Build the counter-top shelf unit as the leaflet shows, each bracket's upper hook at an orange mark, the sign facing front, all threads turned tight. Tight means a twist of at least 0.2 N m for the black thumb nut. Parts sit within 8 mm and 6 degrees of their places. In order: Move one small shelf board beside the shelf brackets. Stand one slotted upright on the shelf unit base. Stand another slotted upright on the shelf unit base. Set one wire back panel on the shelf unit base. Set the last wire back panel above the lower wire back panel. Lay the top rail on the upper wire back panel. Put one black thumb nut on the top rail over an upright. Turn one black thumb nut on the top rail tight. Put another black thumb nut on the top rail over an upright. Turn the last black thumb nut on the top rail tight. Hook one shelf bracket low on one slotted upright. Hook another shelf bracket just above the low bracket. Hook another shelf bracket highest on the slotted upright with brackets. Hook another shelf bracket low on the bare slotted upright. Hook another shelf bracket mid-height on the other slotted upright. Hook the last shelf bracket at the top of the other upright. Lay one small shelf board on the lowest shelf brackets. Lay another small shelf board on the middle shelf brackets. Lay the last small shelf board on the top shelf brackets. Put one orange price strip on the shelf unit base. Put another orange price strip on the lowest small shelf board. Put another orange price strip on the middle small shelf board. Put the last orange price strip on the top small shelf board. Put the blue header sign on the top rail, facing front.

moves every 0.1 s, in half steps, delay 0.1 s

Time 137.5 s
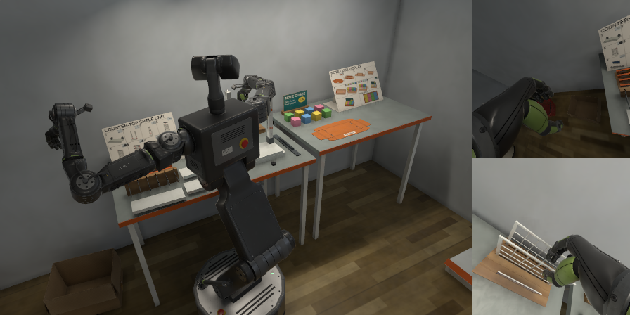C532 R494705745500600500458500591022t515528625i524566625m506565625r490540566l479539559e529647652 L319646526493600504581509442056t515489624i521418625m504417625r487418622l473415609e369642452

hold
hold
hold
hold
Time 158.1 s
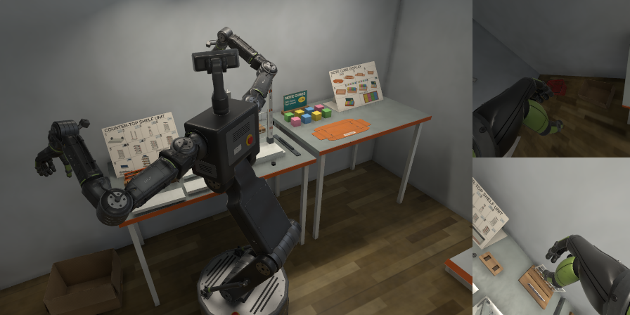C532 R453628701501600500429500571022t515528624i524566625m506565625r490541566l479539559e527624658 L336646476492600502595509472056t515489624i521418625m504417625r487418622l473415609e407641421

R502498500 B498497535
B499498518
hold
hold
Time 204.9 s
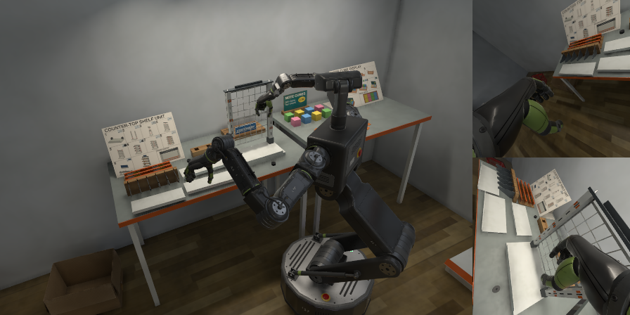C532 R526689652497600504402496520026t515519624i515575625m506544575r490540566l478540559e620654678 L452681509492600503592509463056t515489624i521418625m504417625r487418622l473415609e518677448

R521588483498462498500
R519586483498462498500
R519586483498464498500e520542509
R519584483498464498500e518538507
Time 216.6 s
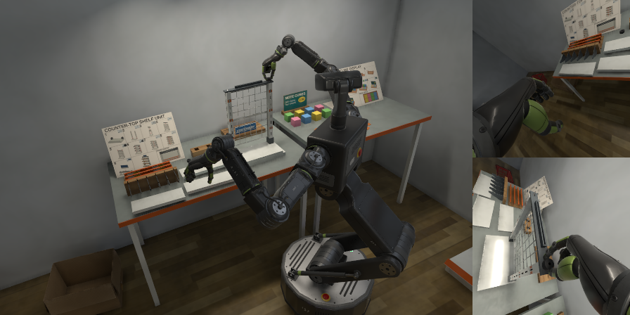C532 R537644694499600500402499519001t503536624i528561625m506545569r490542561l478541555e619640672 L452681509492600503592509463056t515489624i521418625m504417625r487418622l473415609e518677448

Rt512508497i494491496
Rt513509497i493491496
Rt513510496i493491496
Rt513512496i494490496
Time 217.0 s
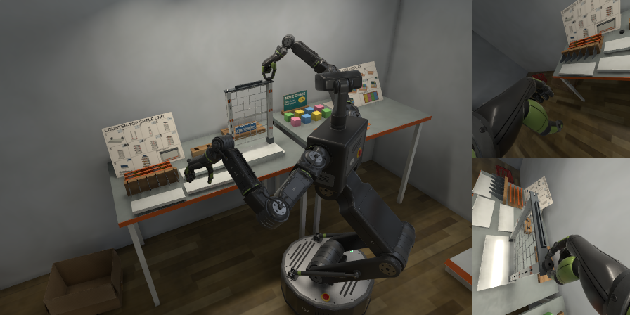C532 R537644694499600500402499519007t507532624i522564625m506545570r490542561l478541555e619640672 L452681509492600503592509463056t515489624i521418625m504417625r487418622l473415609e518677448

hold
Rt508514496i498488497r500500501
Rt503499499i498502500
Rt501496499i498505500
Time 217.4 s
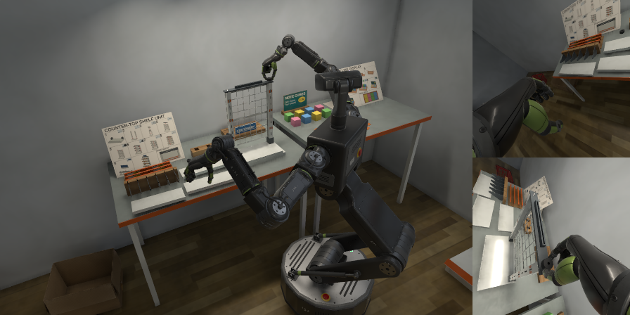C532 R537644694499600500402499519009t516531624i516565625m506545570r490542561l478541555e619641672 L452681509492600502592509463056t515489624i521418625m504417625r487418622l473415609e518677448

Rt500495500i500505500
Rt494497500i505503500
Rt488501500i512499500
Rt484506500i515494500
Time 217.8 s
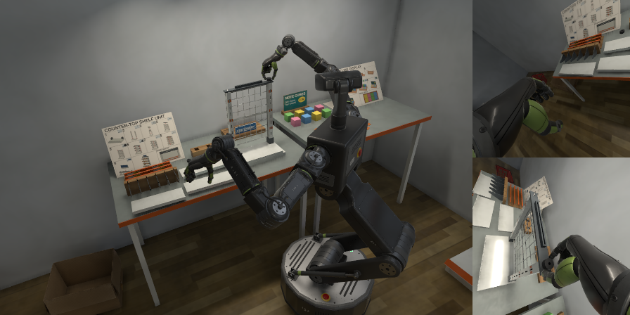C532 R537644694499600500402499519015t511527624i520570625m506545570r490542562l478541555e619640672 L452681509492600503592509463056t515489624i521418625m504417625r487418622l473415609e518677448

Rt487508500i511492500
Rt496509500i504491499
Rt505512499i497489498m500500501
Rt510513498i494488496
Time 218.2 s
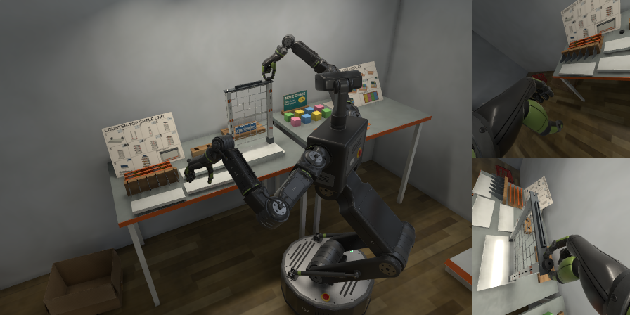C532 R537644694499600500402499519001t501536624i530560625m506545570r490542562l478541555e619640672 L452681509492600503592509463056t515489624i521418625m504417625r487418622l473415609e518677448

Rt511508499i494491497
hold
Rt511506499i494492497
Rt511508498i494492497
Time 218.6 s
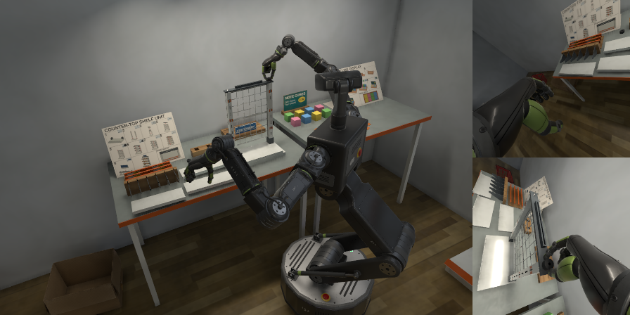C532 R537644694499600500402499519002t504536624i528561625m506545570r490542562l478541555e619640672 L452681509492600503592509463056t515489624i521418625m504417625r487418622l473415609e518677448

Rt511509497i493491496
Rt511510496i493491496
Rt511511496i494490496
Rt510512495i495489496
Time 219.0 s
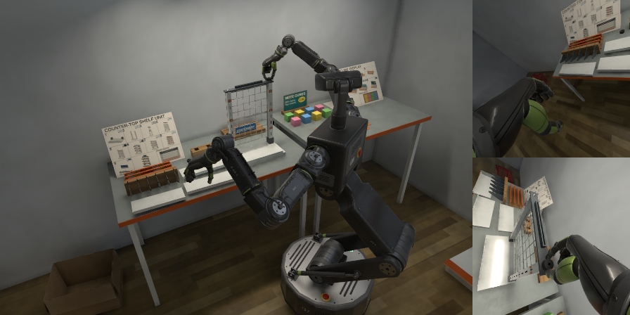C532 R537644694499600500402499519007t510532625i521564625m506545570r490542562l478541555e619640672 L452681509492600503592509463056t515489624i521418625m504417625r487418622l473415609e518677448

Rt508513496
Rt503499499i497501500
Rt501497499i498504500
Rt501495499i499505500
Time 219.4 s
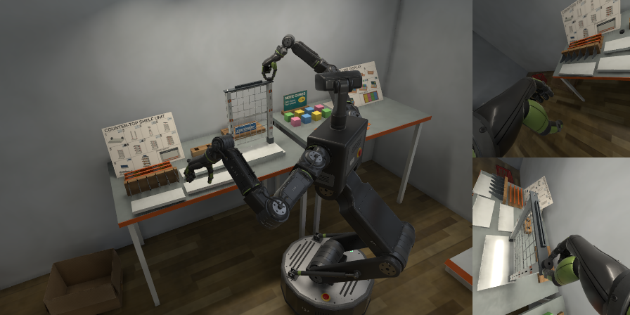C532 R537644694499600500402499519010t516530624i515566625m506545570r490542562l478541555e619640672 L452681509492600503592509463056t515489624i521418625m504417625r487418622l473415609e518677448

Rt497497500i502504500
Rt490499500i509501500
Rt485504500i514496500
Rt485508500i514493500
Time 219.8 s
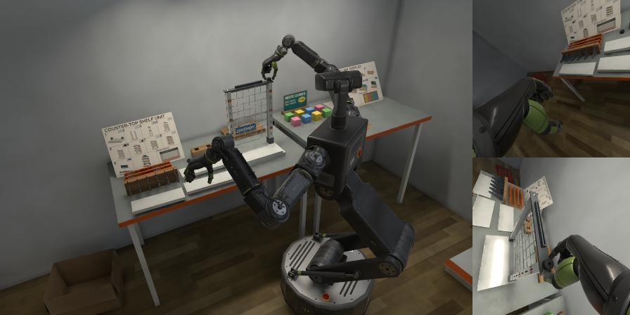C532 R537644694499600500402499519014t508527624i523569625m506545571r490542562l478541555e619640672 L452681509492600503592509463056t515489624i521418625m504417625r487418622l473415609e518677448

Rt492509500i508492499
Rt502511500i500490499
Rt508513499i494488497
Rt510512498i493488497
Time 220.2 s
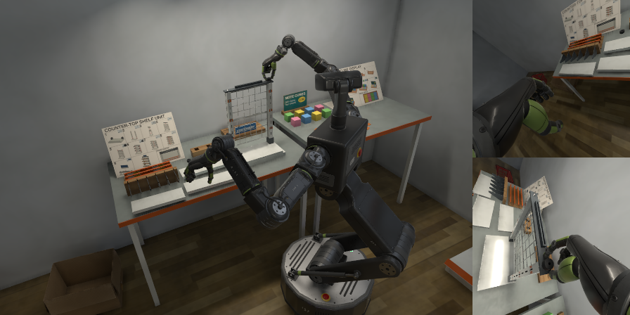C532 R537644694499600500402499519000t501537624i530560624m506545571r490542562l478541555e619640672 L452681509492600503592509463056t515489624i521418625m504417625r487418622l473415609e518677448

Rt510506499i494491497
Rt511506499i495492497
Ri494492497
Rt512508498i494492497
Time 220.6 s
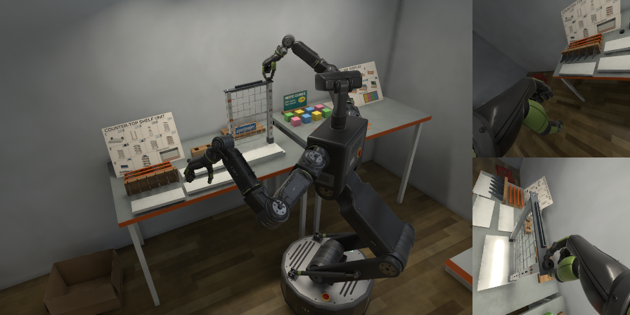C532 R537644694499600500402499519002t504535624i526561625m506545571r490542562l478541555e619640672 L452681509492600503592509463056t515489624i521418625m504417625r487418622l473415609e518677448

Rt512509497i493491497
Rt513510496i494491496
Rt512511496i494490496
Rt511513495
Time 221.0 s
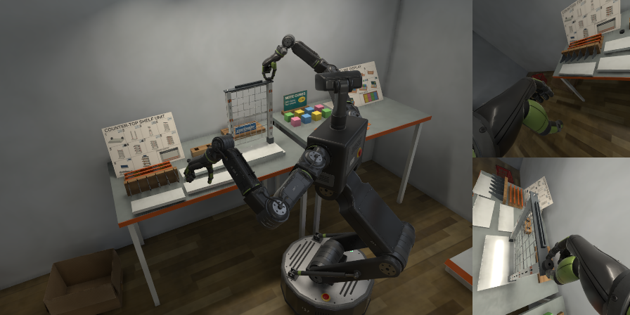C532 R537644694499600500402499519008t510531625i519564625m506545571r490542562l478541555e619640672 L452681509492600503592509463056t515489624i521418625m504417625r487418622l473415609e518677448

hold
Rt503498499i499503500
Rt501496500i499505500
Rt499496500i501505500
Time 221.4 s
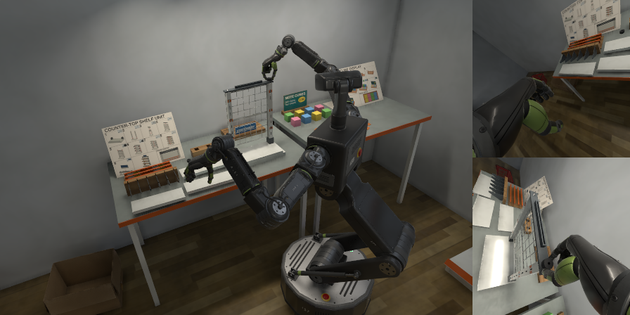C532 R537644694499600500402499519012t517529624i515567625m506545571r490542562l478541555e619640672 L452681509492600503592509463056t515489624i521418625m504417625r487418622l473415609e518677448

Rt493498500i506502500
Rt486502500i512498500
Rt484507500i515494500
Rt489508500i511492500
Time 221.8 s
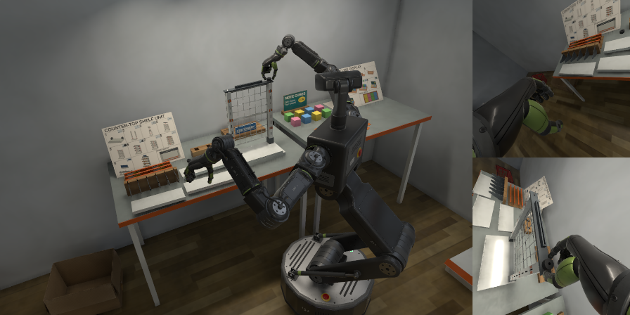C532 R537644694499600500402499519014t507528624i524569625m506545571r490542562l478541555e619640672 L452681509492600503592509463056t515489624i521418625m504417625r487418622l473415609e518677448

Rt498510499i503491499
Rt506512499i496488498
Rt510513498i493487496
Rt511508499i494491497
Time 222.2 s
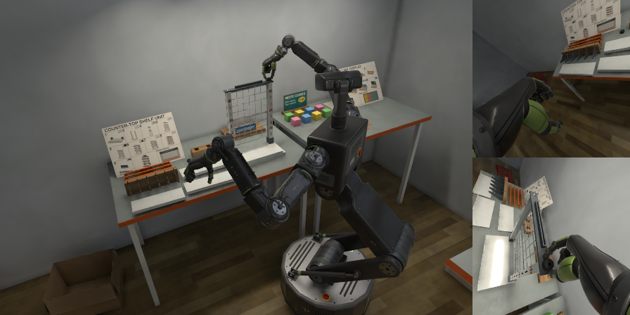C532 R537644694499600500402499519000t502537624i530560625m506545571r490542562l478541555e619640672 L452681509492600503592509463056t515489624i521418625m504417625r487418622l473415609e518677448

hold
Rt511507499i494491497
Rt511507498i493491496
Rt512508497i493491496
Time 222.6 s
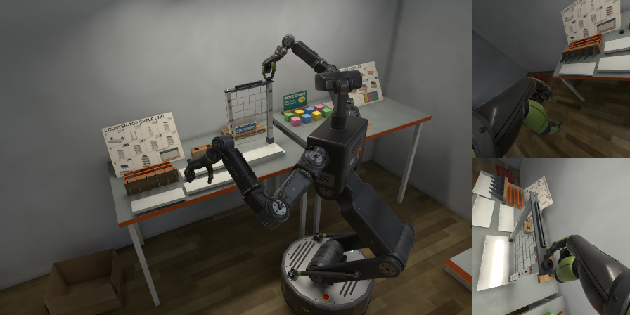C532 R537644694499600500402499519003t505535624i527562625m506545571r490542562l478541555e619640672 L452681509492600503592509463056t515489624i521418625m504417625r487418622l473415609e518677448

Rt512510496i493490496
Rt511511496i494489496
Rt510513495i495489496
hold
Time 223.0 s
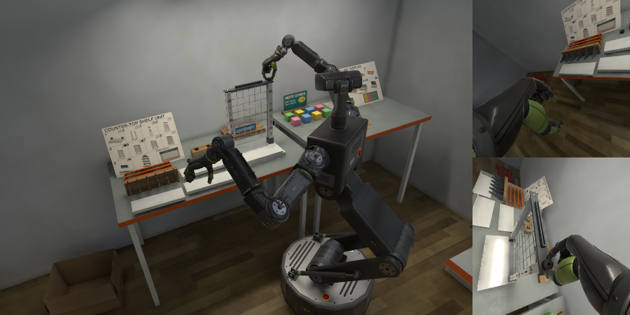C532 R537644694499600500402499519009t513531625i518565625m506545571r490542562l478541555e619640672 L452681509492600503592509463056t515489624i521418625m504417625r487418622l473415609e518677448

Rt503499499i498502500
Rt501496500i499505500
R502498500t499495500i499505500
Rt495497500i503503500
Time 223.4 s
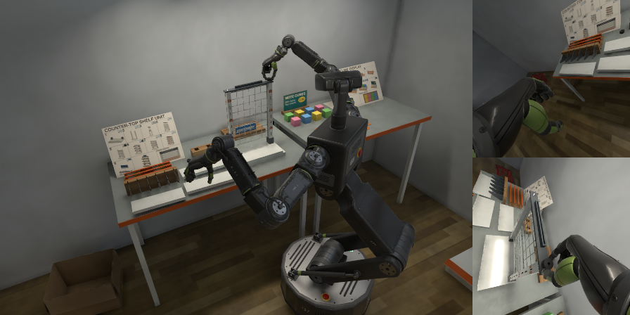C532 R537644694499600500402499519013t517529624i515568625m506545571r490542562l478541555e619640672 L452681509492600503592509463056t515489624i521418625m504417625r487418622l473415609e518677448

Rt488500500i510500500
Rt484505500i515495500
Rt486508500i514493500
Rt494509500i506492500
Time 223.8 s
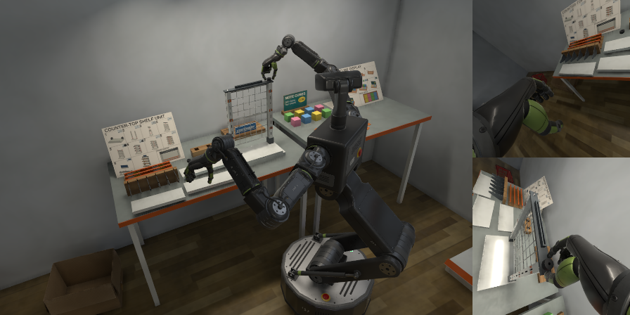C532 R537644694499600500402499519012t503529624i527567625m506545571r490542562l478541555e619640672 L452681509492600503592509463056t515489624i521418625m504417625r487418622l473415609e518677448

Rt503511499i498490498
Rt510513499i494487497
Rt511508499i494490497
Rt510507499
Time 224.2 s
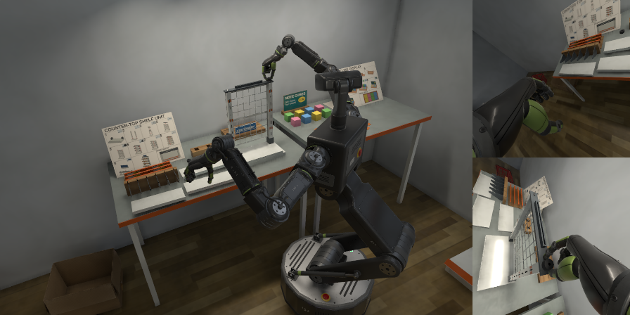C532 R537644694499600500402499519000t503538624i529560625m506545571r490542562l478541555e619640672 L452681509492600503592509463056t515489624i521418625m504417625r487418622l473415609e518677448

Rt510506499i494492497
Rt511507498i494492497
Rt512508497i494492496
Rt512509496i493491496
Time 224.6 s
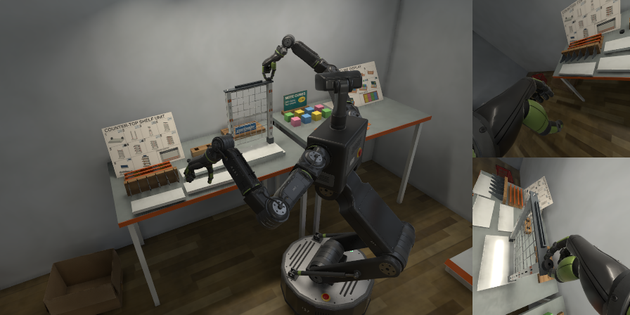C532 R537644694499600500402499519004t505535624i525562625m506545571r490542562l478541555e619640672 L452681509492600503592509463056t515489624i521418625m504417625r487418622l473415609e518677448

Rt512510496
R504498500t511512496i494490496
Rt510513496i497489497
Rt505500500i496501500
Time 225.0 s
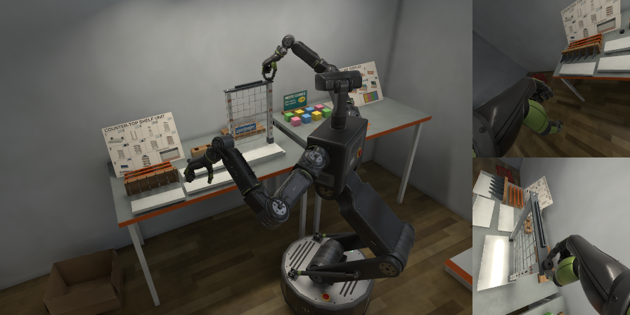C532 R537644694499600500402499519009t514531624i516565625m506545571r490542562l478541555e619641672 L452681509492600503592509463056t515489624i521418625m504417625r487418622l473415609e518677448

Rt503498499i498504500
Rt502496500i499505500
Rt499497500i502504500
Rt492499500i508501500
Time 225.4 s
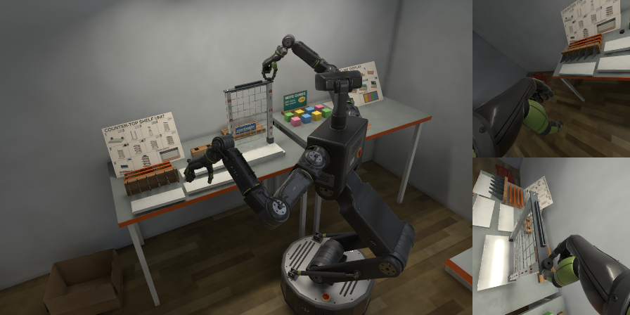C532 R537644694499600500402499519014t517528624i515569625m506545571r490542562l478541555e619641672 L452681509492600503592509463056t515489624i521418625m504417625r487418622l473415609e518677448

Rt485503500i513497500
Rt484507500i514493500
Rt490508500i509492500
Rt499510500i501490499
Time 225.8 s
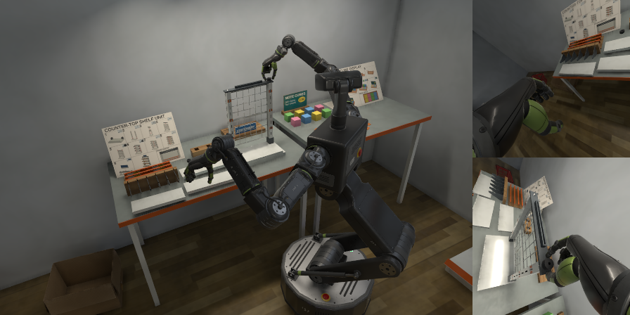C532 R537644694499600500402499519007t500532625i530564625m506545571r490542562l478541555e619641672 L452681509492600503592509463056t515489624i521418625m504417625r487418622l473415609e518677448

Rt508512498i495488497
Rt510513498i493487496
Rt511507499i495491497
Rt511507499i495491497
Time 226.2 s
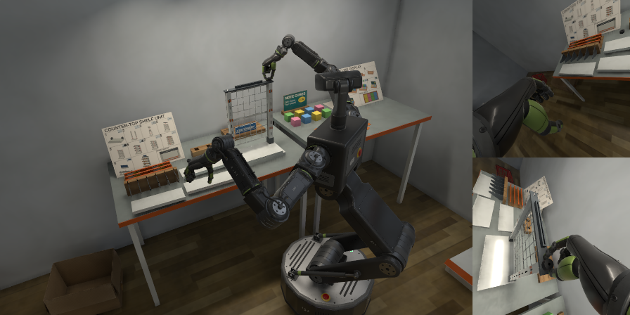C532 R537644694499600500402499519000t502537624i529560625m506545571r490542562l478541555e619641672 L452681509492600503592509463056t515489624i521418625m504417625r487418622l473415609e518677448

Rt512507498i494492496
Rt512508497i493492496
Rt512509497i493491496
Rt512510496i494490496
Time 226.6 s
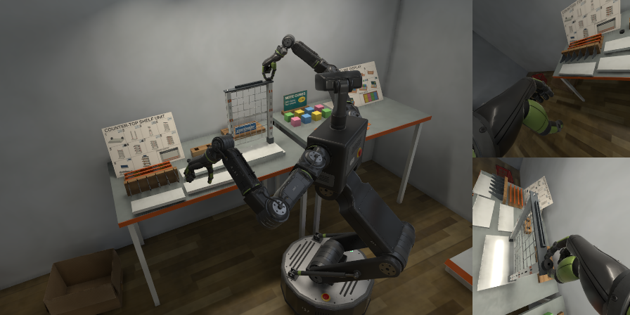C532 R537644694499600500402499519006t507533624i523564625m506545571r490542562l478541555e619641672 L452681509492600503592509463056t515489624i521418625m504417625r487418622l473415609e518677448

Rt511511496i494489496
Rt510513496
Rt508513496i498489497
Rt503498500i498503501
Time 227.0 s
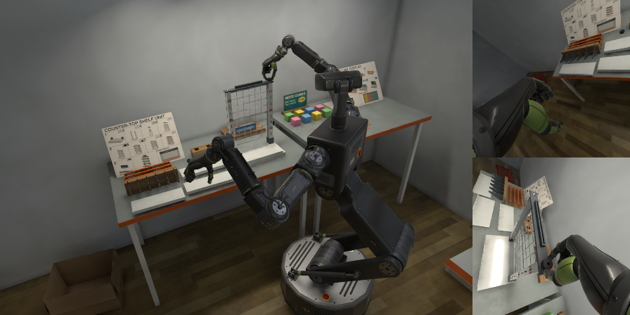C532 R537644694499600500402499519008t515531624i516564625m506545571r490542562l478541555e619641672 L452681509492600502592509463056t515489624i521418625m504417625r487418622l473415609e518677448

Rt502495499i499506500
Rt500495500
Rt495497500i505504500
R502500500t487501500i511499500
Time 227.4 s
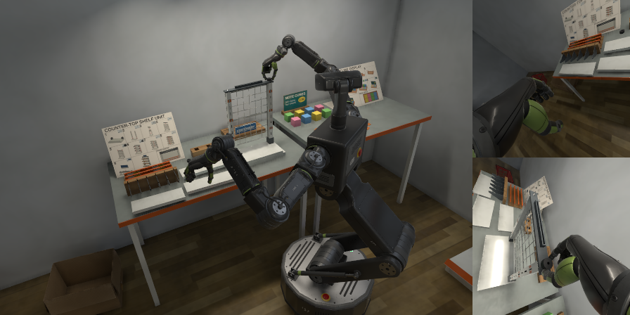C532 R537644694499600500402499519015t517527624i515569625m506545571r490542562l478541555e619641672 L452681509492600503592509463056t515489624i521418625m504417625r487418622l473415609e518677448

Rt484506500i515494500
Rt487509500i512492500
Rt496510500i504491500
Rt505512499i497489498
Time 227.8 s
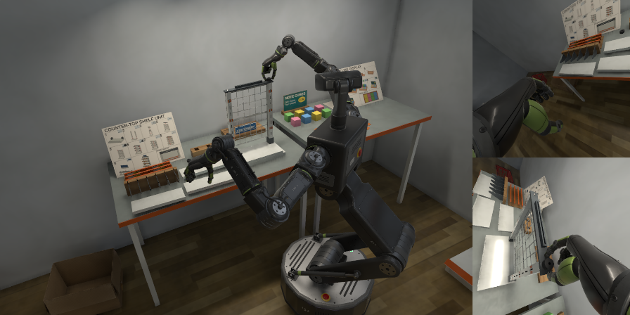C532 R537644694499600500402499519007t500532624i531564625m506545571r490542562l478541555e619641672 L452681509492600503592509463056t515489624i521418625m504417625r487418622l473415609e518677448

Rt510513498i493487496
Rt511507499i494491497
hold
Rt511506499i494491497
